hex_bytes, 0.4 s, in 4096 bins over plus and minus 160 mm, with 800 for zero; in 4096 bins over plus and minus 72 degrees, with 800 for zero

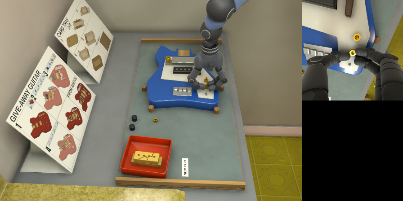R 186 851 1010, 1 100 0, 100 -1 4, 9, tips 0 -17 159, 15 15 160, -15 15 160. Base. Camera 911, -3 67 74, 100 5 0

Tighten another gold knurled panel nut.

7FF7FF7FA8007F87FBF358007C77FB80081B7EE8007A7805800800800
